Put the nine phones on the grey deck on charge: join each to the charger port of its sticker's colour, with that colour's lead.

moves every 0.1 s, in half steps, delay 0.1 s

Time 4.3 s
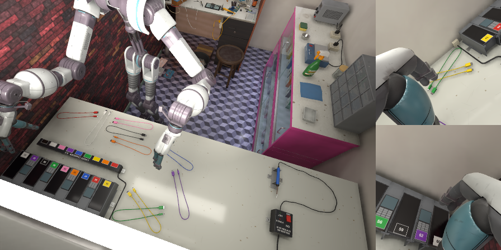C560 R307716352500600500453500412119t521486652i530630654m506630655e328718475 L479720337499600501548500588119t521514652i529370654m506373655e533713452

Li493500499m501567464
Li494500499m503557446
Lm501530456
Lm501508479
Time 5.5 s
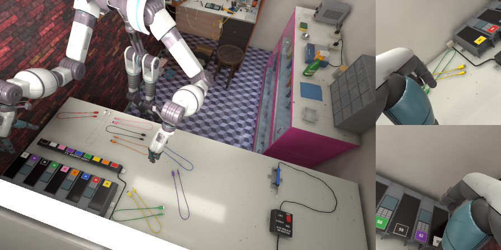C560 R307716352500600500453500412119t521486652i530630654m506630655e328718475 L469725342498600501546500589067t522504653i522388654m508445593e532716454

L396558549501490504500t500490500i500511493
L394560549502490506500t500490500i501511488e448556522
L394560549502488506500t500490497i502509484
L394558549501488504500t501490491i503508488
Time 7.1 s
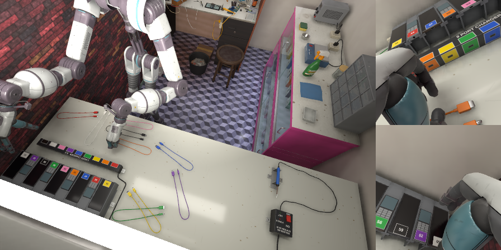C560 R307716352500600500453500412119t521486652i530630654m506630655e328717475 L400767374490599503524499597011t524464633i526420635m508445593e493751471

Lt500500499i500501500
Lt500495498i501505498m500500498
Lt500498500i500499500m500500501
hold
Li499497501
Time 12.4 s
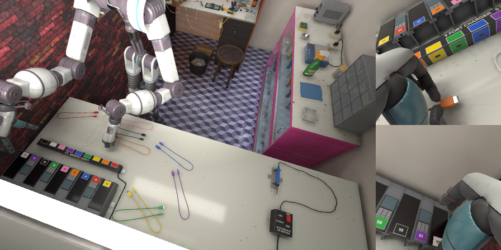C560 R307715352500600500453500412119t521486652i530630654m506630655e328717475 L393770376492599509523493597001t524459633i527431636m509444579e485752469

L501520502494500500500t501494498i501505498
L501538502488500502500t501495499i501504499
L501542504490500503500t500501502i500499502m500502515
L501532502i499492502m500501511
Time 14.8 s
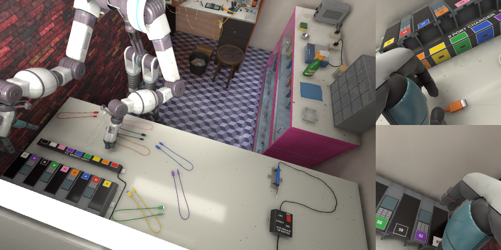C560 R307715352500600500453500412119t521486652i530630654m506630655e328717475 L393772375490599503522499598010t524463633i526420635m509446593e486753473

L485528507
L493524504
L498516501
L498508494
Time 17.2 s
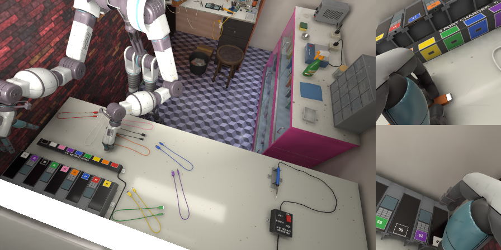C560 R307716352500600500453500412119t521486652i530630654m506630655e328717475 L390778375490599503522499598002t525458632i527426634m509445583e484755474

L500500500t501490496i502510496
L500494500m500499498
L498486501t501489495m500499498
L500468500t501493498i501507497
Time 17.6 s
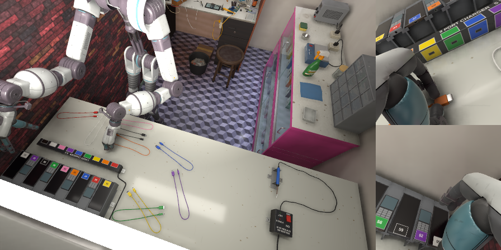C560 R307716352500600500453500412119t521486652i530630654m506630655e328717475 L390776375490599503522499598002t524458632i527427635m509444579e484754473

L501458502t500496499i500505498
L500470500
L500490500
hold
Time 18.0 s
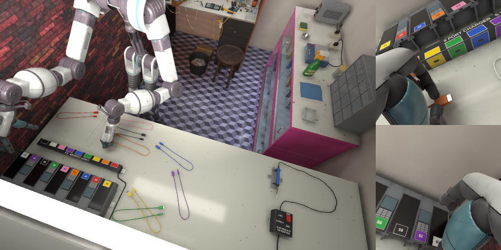C560 R307715352500600500453500412119t521486652i530630654m506630655e328717475 L390770375490599503522499598002t524458633i527427635m509444579e483754471

L500500500
L501500498
L507500489500494500500
L513500481500486500500
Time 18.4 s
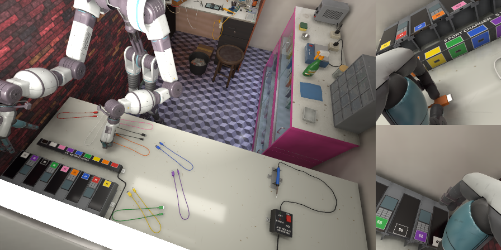C560 R307715352500600500453500412119t521486652i530630654m506630655e328717475 L391770374490599503521499598002t524458633i527427635m509444579e483754471

L513500479498470501500e474508504
L511502482498450499500e447516512
L508502485498430499500t501495498e415522518
L507500483498416499500t501494498i501506497e391518514
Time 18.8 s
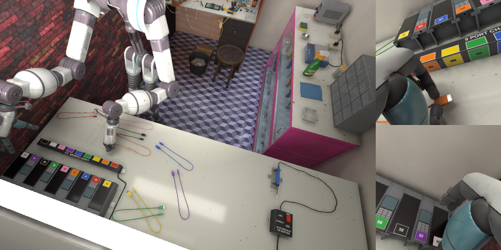C560 R307716352500600500453500412119t521486652i530630654m506630655e328717475 L394770370490599500493500600002t524458633i527427635m509444579e477756472

L505504484499410496500t501493497i501508496e404504487
L505502482498410494500t501492496e408492467
L506504479498410494500t501491496i502510495e394488470
L502504479499410496500t501489495i502511494e382482471
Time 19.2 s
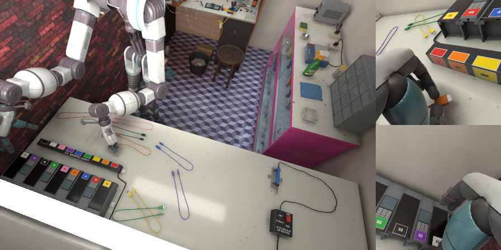C560 R307716352500600500453500412119t521486652i530630654m506630655e328717475 L395771366493600493434500575002t524458633i527427635m509444579e457757471

L500502479499420496500
L498504480500434494500i502512494e393472478
L499506475501454496500e406474487
L497508470501474498500e437476484
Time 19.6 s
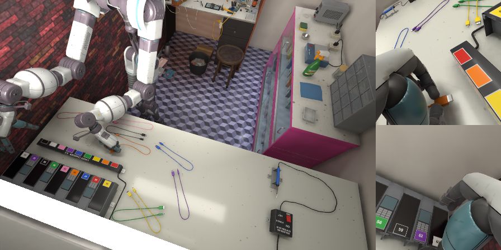C560 R307716352500600500453500412119t521486652i530630654m506630655e328717475 L396772361499600491405502530002t524458633i527427635m509444579e434753466

L497512470499488498500
L494510473
L495506483499500498500t502490496i502510495
Lt501494498i501507497
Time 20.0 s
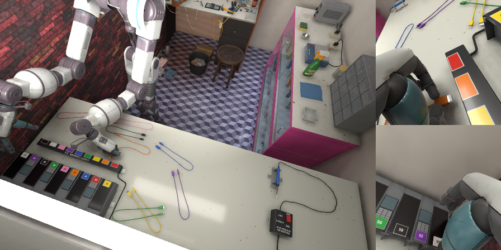C560 R307716352500600500453500412119t521486652i530630654m506630655e328717475 L395774355500600491402502522002t524458633i527427635m509444579e425748462

Lt501495498i501506497
hold
hold
L496498495498498501500
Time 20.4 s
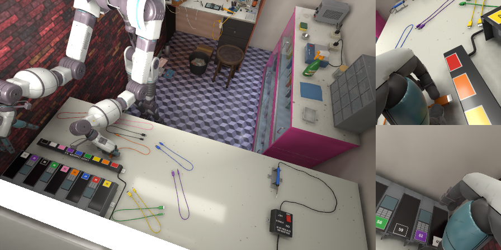C560 R307716352500600500453500412119t521486652i530630654m506630655e328717475 L394774354501600491403503522002t524458633i527427635m509444579e424748461

L492498488496498499500
L492498488
L496500495
L499500498
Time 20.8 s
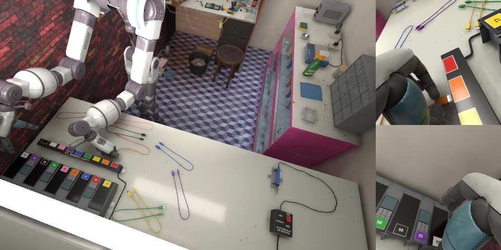C560 R307716352500600500453500412119t521486652i530630654m506630655e328717475 L393773352501599489402504521002t524458633i527427635m509444579e423747460

hold
hold
L500500500499502498500
L499500498
hold
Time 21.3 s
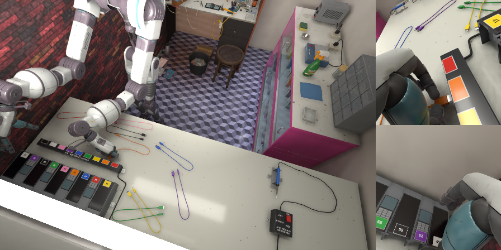C560 R307716352500600500453500412119t521486652i530630654m506630655e328717475 L393773352502599489403504522002t524458633i527427635m509444579e423747460

L499500496
L498502494
L498500494
hold
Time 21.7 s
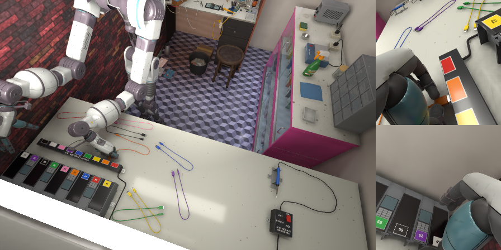C560 R307716352500600500453500412119t521486652i530630654m506630655e328717475 L393774351502599489403505522002t524458633i527427635m509444579e423747460

Lt501494498i501507496
Lt502493497i502508495
Lt502492497i502509495
Lt502488495i502512493m500500501
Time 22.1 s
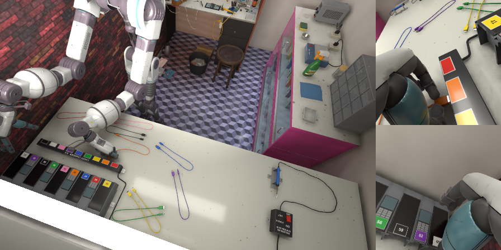C560 R307715352500600500453500412119t521486652i530630654m506630655e328717475 L393773351502599489403504522002t524458633i527427635m509444579e423747459

L498500494499500498500t503481491i504518489
L498500492499500496500t504478488i505521486
L496500493t504477488i505522486
L495500491m500500499
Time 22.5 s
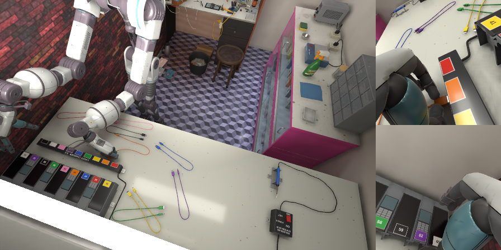C560 R307715352500600500453500412119t521486652i530630654m506630655e328717475 L393774351504599489403506522002t524457633i527427635m509444579e423746459

L496500489
L496500489
hold
hold
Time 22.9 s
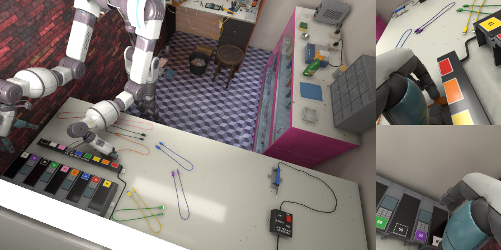C560 R307715352500600500453500412119t521486652i530630654m506630655e328717475 L393773350504599488403506522001t523457633i527426636m509444579e422746458

hold
L498500494
hold
L496500493498498494500
L493500492495496491500
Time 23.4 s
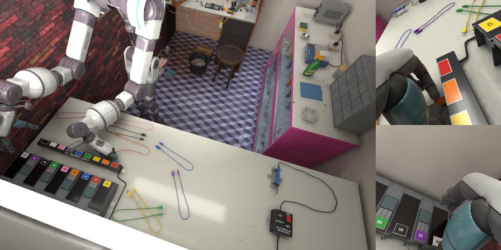C560 R307715352500600500453500412119t521486652i530630654m506630655e328717475 L393773350504599488403507522001t523457633i527426636m509444578e422746458

L493500492496496495500
L495500491499498498500
hold
hold
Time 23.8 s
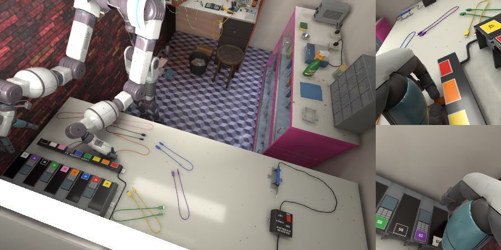C560 R307715352500600500453500412119t521486652i530630654m506630655e328717475 L392773349508599487402511519001t523457633i527426636m509444578e421745457

hold
L499500496
L500500500t504483492i504518489
L501500502t501494498i501507497
Lt500501500i500499500
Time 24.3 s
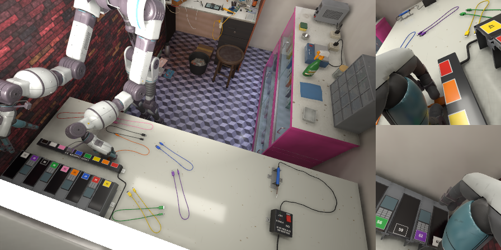C560 R307715352500600500453500412119t521486652i530630654m506630655e328717475 L392773350508599487403511519001t523457633i527426636m509444578e421745458

hold
Lt500501500i500499500
Lt500501500i500499500
Lt500503500i500497500
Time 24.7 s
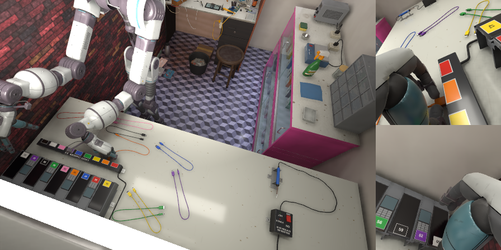C560 R307716352500600500453500412119t521486652i530630654m506630655e328717475 L392773350508599487403511520003t523458634i526425636m509444578e421745458

Lt499505500i499495500
Lt500504500i500497500
Lt501501500i500499499m500501506
L500496500i500501499m500500507
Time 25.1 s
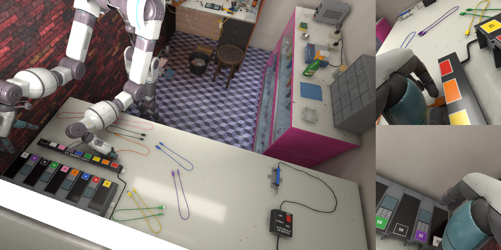C560 R307716352500600500453500412119t521486652i530630654m506630655e328717475 L392773350508599487403511520009t523462633i526421636m509444579e421745458

L502478501m500500507
L505456503500502500500m500500507
L513436502500514500500m500501506
L523428501502528501500t500499500i500502500m500501506e548510492
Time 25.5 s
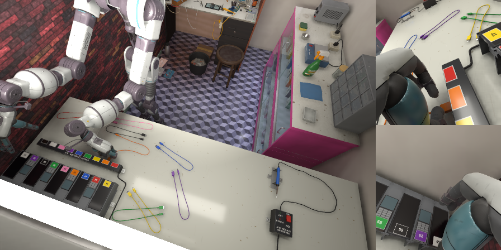C560 R307716352500600500453500412119t521486652i530630654m506630655e328717475 L393767350508599487403511521008t524462633i526421635m509445589e422745457

L547426498507548502500t500500499i500501500e583518491
L567426494509564501500t501495498i501505498m499500500e611522495
L582432494509578501500t500499500i500502500m499500500e634520499
L588438494511588501500i500501500e646512499
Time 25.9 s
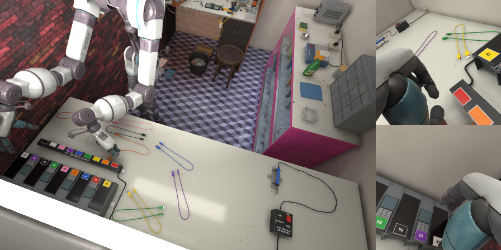C560 R307716352501600500453500412119t521486652i530630654m506630655e328717475 L404751350502599489419508557004t524459632i527425635m508446592e438748456

L592440493510592499500t501494498i501506498m500500498e651498496
L589442491510592499500t500500501i500501500m501500501e648486490
L588442492508586498500t500499500i500501500m501500501e636474486
L586446493508576498500t499502501i499497501e621466486
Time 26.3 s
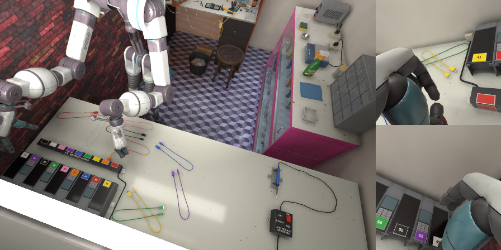C560 R307715352500600500453500412119t521486652i530630654m506630655e328717475 L423739349499600496472503596000t525457633i527427634m509446592e469748455

L575450494506558498500i500498501
L563458493504540501500
L547472496502524501500
L534480496502512501500
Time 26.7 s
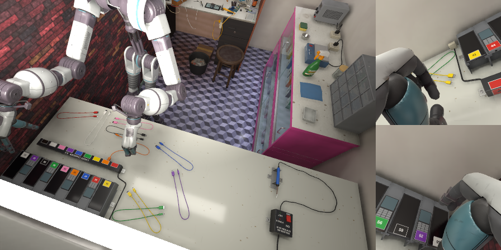C560 R307716352500600500453500412119t521486652i530630654m506630655e328717475 L439729348500600499513501599002t524458633i527425635m509446593e492740452

L518488499
hold
hold
hold
B499500501
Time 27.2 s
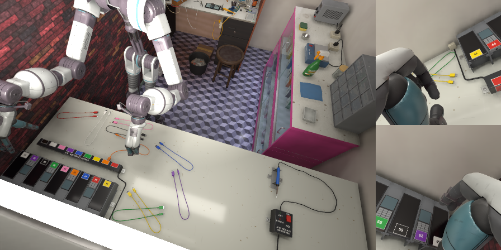C560 R307716352500600500453500412119t521486652i530630654m506630655e328717475 L441727347500600500514500599002t524458633i527425635m509446593e494740451

B495501508
B487503522
B477505538
B467507552
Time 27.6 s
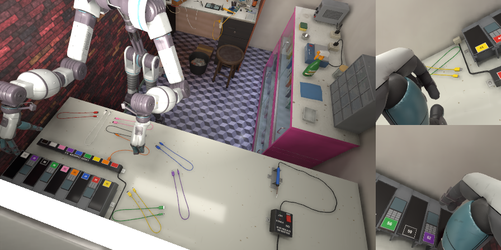C560 R316717350501600500457501410119t521486652i530630654m506630655e332717475 L451728351501600501510499599002t524458633i527425635m509446593e498740455

B460508562
B457509568
B456509570
B457508569
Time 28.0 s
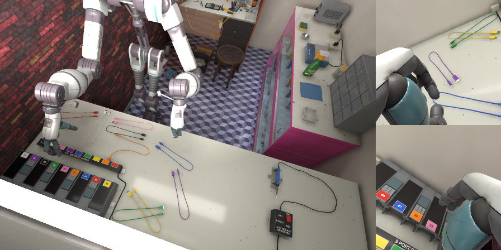C560 R366715350500600500475500403119t521486652i530630654m506630655e355717475 L498727377500600500491500600002t524458633i527425635m509446593e522739485

B460507564
B466507555
B474506543
B483504528
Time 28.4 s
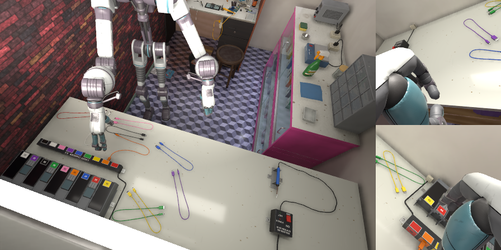C560 R411715359500600500492500400119t521486652i530630654m506630655e379717479 L536727409499600500473500596002t524458633i527425635m509446593e541740522

L495504491501500498500 B493501512
hold
hold
hold
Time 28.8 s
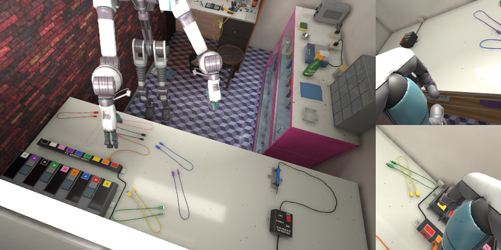C560 R419715361500600500496500400119t521486652i530630654m506630655e385717481 L542727415500600500470500595002t524458633i527425635m509446593e545740532

hold
hold
hold
hold
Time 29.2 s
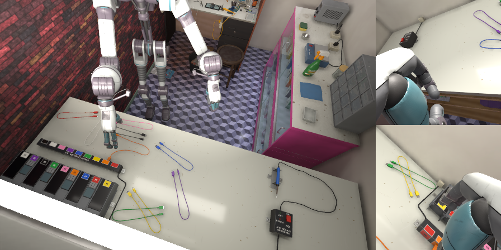C560 R419715361500600500496500400119t521486652i530630654m506630655e385717481 L542727415500600500470500595002t524458633i527425635m509446593e545739531

hold
L500500500
L501500502
Ri499500500m500494500
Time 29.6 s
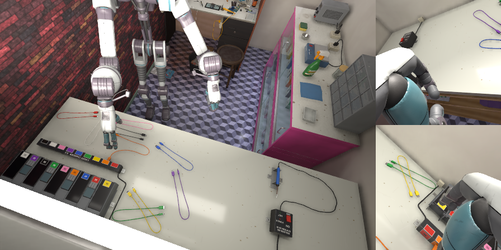C560 R419716361500600500496500400119t521486652i530630654m506630655e385717481 L542727415500600500470500595002t524458633i527425635m509446593e545740532

Ri496500500m500465495 L500500500
Ri494500499m501435470
Ri493500499m502438449
Rm503465448
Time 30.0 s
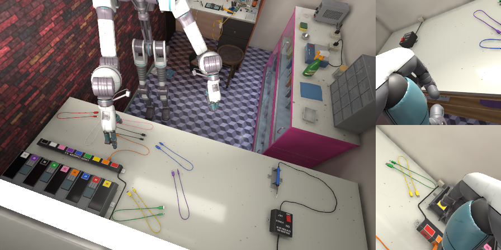C560 R419716361500600500496500400090t521486652i524629653m507565625e385717481 L542727415500600500470500595002t524458633i527425635m509446593e545740532

Rm502489469
hold
Rm500499496
Ri500497501
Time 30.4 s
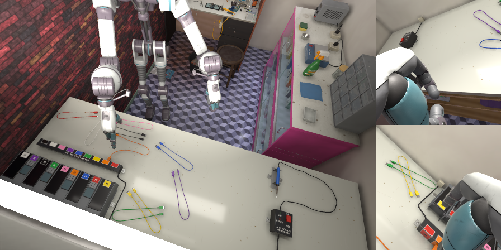C560 R419716361500600500496500400085t521486652i521630653m509555594e385717481 L542727415500600500470500595002t524458633i527425635m509446593e545740532

R502512506t500503501i500489502e489508505
R505528517500502500500t500507502i500486502e474518512
R509550531499508498500t500510501i500487501e454530520
R513566542499512496500t500511500i500489500e435536528
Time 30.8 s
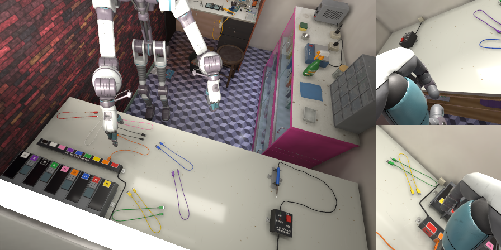C560 R420720363500600500494500400074t522491653i522617655m508554593e382719483 L542727415500600500470500595002t524458633i527425635m509446593e545740532

R514586552500516494500t500510500i500490500e423538534
R518598557501518491500t500510500i500489495e414532535
R519604561501522491500t500510500i501489489e423530536
R519602561500524492500t500510499i502490485e460542548
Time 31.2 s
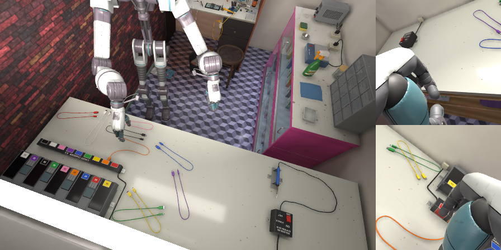C560 R423738375504600499482500402053t522505654i522601652m508554593e367726489 L542727415500600500470500595002t524458633i527425635m509446593e545740532

R520596559500520492500t500509494i503492486e495552558
R518586553500516494500t501510486i502492491e507550556
R514572546499514496500t502511482i501491497e506542548
R512564538499510498500t502509486i501494499
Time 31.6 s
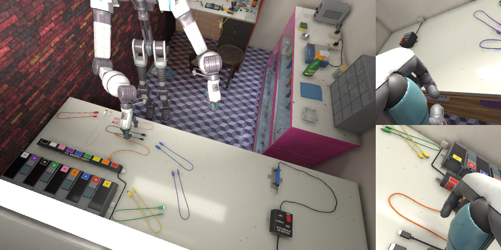C560 R427758387509600497467500405033t523519644i525589635m508554593e362736500 L542727415500600500470500595002t524458633i527425635m509446593e545739532

R508548527t501509493i501495500
R506534519500502500500t500509498i500496500
R504522513t500508499i500495500
Rt500504500
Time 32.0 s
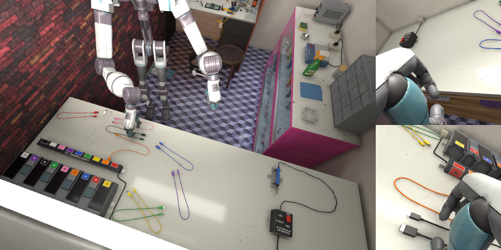C560 R429767392510599496464500407017t524530634i526582635m508554593e363742508 L542727415500600500470500595002t524458633i527425635m509446593e545739532

hold
Rt500501500
Rt500503500
Rt500503500
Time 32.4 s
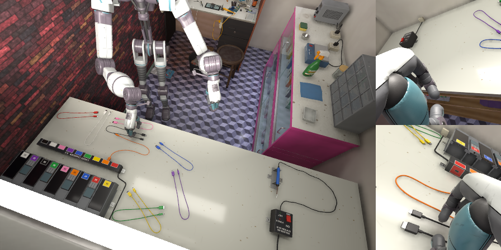C560 R429768393509599496464500407013t524534634i526580635m508554593e363742508 L542727415500600500470500595002t524458633i527425635m509446593e545740532

Rt500502499i500497499m500500499
Ri500499500m500500501
Rt500501499i500498499m500500501
Rt500500501i500501500
Rt500500501
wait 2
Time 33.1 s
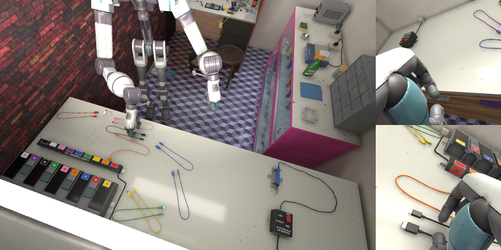C560 R429768393509599496464500407010t524536634i526579635m508554593e363742508 L542727415500600500470500595002t524458633i527425635m509446593e545740532

R508504498
R519512494
R529522491
R533528490
R527530492
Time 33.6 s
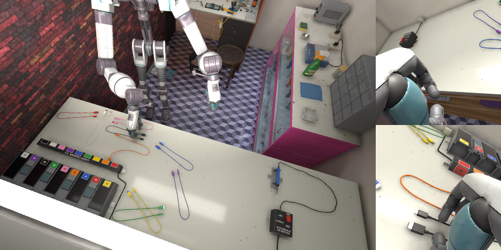C560 R433770391510599497464500407010t524536634i526579635m508554593e366742508 L542727415500600500470500595002t524458633i527425635m509446593e545740532

R518528497
R510522499499500498500
R504518499
R500514500
